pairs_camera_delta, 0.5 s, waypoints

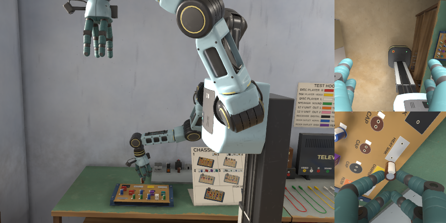R -122 360 1535, 19 93 30, -56 -15 82, 14, tips 18 -14 131, 19 15 131, -19 6 131, -19 -6 130. L -185 -161 752, -3 99 16, -4 -17 99, 112, tips 19 66 131, 19 -66 131, -19 -66 131, -19 66 131. Base. Camera 702, 3 -99 -17

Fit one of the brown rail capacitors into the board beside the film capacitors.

R: position x=-40 y=+4 z=-55 rotation rx=-0.8 ry=+17.7 rz=+3.8 grip=-14 thumb thumb_x=+0 thumb_y=+10 thumb_z=-4 index index_x=+2 index_y=-15 index_z=-6 middle middle_x=+0 middle_y=-13 middle_z=-7 ring ring_x=+0 ring_y=+13 ring_z=-7 | L: position x=+0 y=+0 z=+0 | base forward=+0 left=+0 turn_left=+0.0
